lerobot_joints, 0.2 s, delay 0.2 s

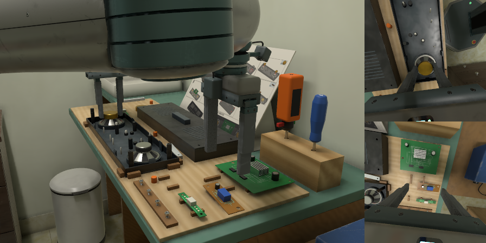R joints 104 69 -103 114 -85 88 53, 518 -415 894, 0 0 -100, -15 -99 0, 106. L joints 90 34 -92 120 89 -89 -13, 503 121 856, 0 1 -100, -99 15 0, 50. Torso joints 613. Base. Camera 97 -878 1167, 54 78 -31, 82 -57 -1
{"right_j1.pos": 103.9, "right_j2.pos": 68.7, "right_j3.pos": -103.3, "right_j4.pos": 113.9, "right_j5.pos": -85.5, "right_j6.pos": 87.5, "right_j7.pos": 52.9, "right_grip.pos": 83, "left_j1.pos": 90.0, "left_j2.pos": 34.3, "left_j3.pos": -92.0, "left_j4.pos": 120.1, "left_j5.pos": 88.9, "left_j6.pos": -88.5, "left_j7.pos": -12.5, "left_grip.pos": 39, "t1.pos": 613.3, "forward.pos": 0.0, "left.pos": 0.0, "turn_left.pos": 0.0}

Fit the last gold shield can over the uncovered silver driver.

{"right_j1.pos": 103.9, "right_j2.pos": 68.7, "right_j3.pos": -103.3, "right_j4.pos": 113.9, "right_j5.pos": -85.5, "right_j6.pos": 87.6, "right_j7.pos": 52.9, "right_grip.pos": 83, "left_j1.pos": 93.1, "left_j2.pos": 35.9, "left_j3.pos": -89.7, "left_j4.pos": 116.4, "left_j5.pos": 93.0, "left_j6.pos": -90.9, "left_j7.pos": -13.1, "left_grip.pos": 39, "t1.pos": 613.2, "forward.pos": 0.0, "left.pos": 0.0, "turn_left.pos": 0.0}
